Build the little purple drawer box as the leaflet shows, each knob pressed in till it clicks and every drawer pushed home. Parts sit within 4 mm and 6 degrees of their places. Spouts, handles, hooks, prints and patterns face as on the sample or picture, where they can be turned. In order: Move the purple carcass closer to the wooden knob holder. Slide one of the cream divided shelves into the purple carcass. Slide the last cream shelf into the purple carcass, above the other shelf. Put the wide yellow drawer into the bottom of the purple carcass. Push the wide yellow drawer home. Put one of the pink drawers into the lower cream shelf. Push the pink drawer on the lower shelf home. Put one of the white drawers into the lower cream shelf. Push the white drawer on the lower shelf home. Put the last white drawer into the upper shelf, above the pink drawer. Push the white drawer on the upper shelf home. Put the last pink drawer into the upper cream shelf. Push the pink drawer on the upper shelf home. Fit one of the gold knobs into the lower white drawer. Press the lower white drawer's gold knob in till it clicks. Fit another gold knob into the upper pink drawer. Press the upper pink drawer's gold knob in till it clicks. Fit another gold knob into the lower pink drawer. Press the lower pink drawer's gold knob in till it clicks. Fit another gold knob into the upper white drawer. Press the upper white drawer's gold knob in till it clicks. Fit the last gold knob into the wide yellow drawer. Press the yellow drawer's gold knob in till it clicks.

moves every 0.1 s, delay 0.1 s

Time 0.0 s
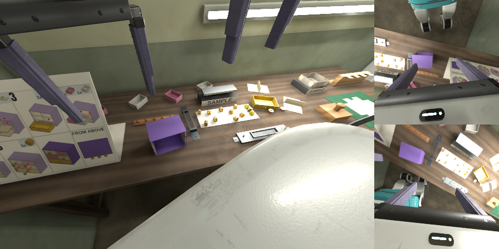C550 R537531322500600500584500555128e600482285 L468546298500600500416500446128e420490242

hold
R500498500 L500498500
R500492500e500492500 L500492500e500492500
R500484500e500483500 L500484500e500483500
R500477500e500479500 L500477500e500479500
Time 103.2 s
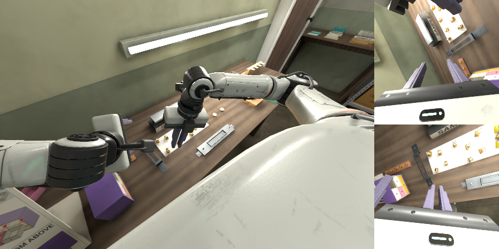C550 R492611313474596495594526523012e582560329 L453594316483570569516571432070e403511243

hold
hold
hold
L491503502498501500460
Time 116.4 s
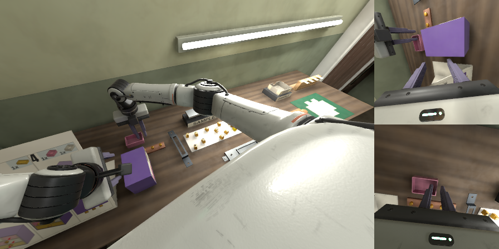C550 R445638342500600500591500541024e518563322 L438620294478586547536552422070e398518241

R500503500 L504529501e498531509
L504519501e501518507
L503511501
L502507501
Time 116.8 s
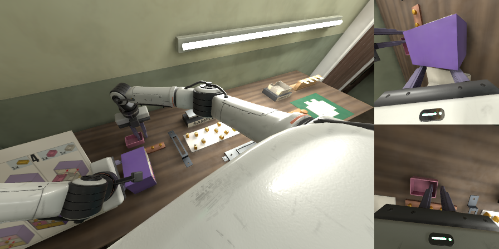C550 R445639342500600500591500541008e518563322 L439632294478585547536552422070e398528245

hold
hold
hold
hold
hold
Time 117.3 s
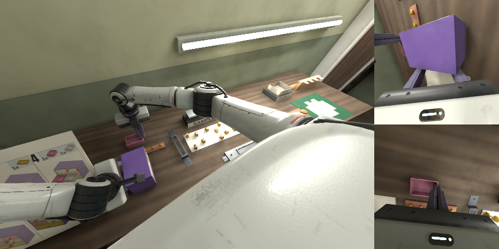C550 R445639342500600500591500541001e518563322 L440633294478585547536552423070e398529245

R500497500
R500491500
R502477500
R508467502
R523471506500502500500
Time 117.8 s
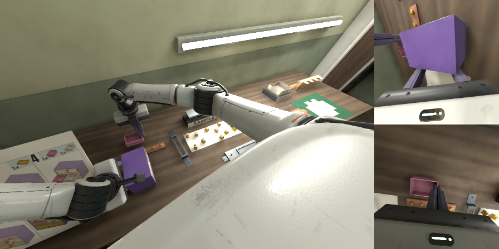C550 R446632342500600500591500541001e520560325 L440633294478585547536552423070e398529245

R539481508
R547488504499502499500
R548491497499503499500
R546491487499503499500e547505508
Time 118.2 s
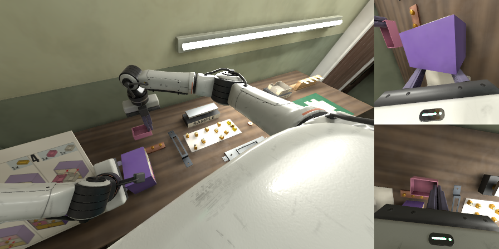C550 R463624344500600501593500538001e540559332 L439633294478585547536552423070e398529245

R543490478499503499500
R538490471499503499500
R533491464499503499500
R524493459499503499500
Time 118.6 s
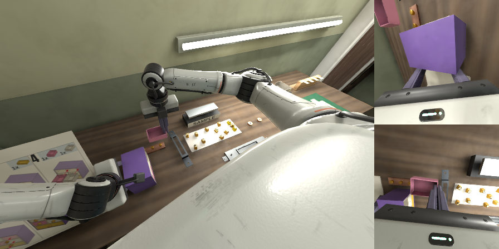C550 R481619334500600501594500533001e558560333 L439633294478585547536552422070e398529245

R516496457499502499500
R505505466499502500500
R496514479
R492511489
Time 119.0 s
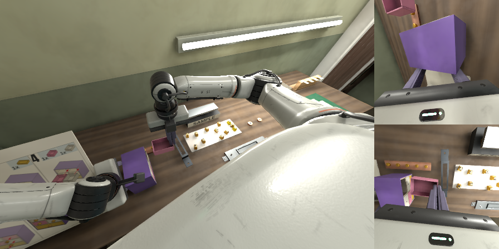C550 R487619318500600501595500530001e559562333 L439633294478585547536552423070e398529245

R493504495
hold
R499500500
R499500500
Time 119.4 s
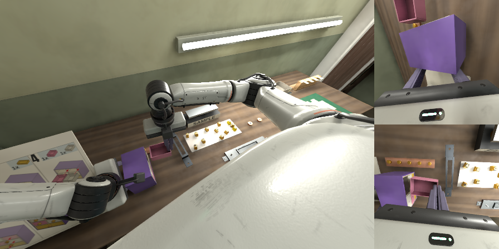C550 R484621316500600500595500530001e557563333 L439633294478585547536552423070e398529245

hold
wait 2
R497500498
R495499497500500499500
R494499497
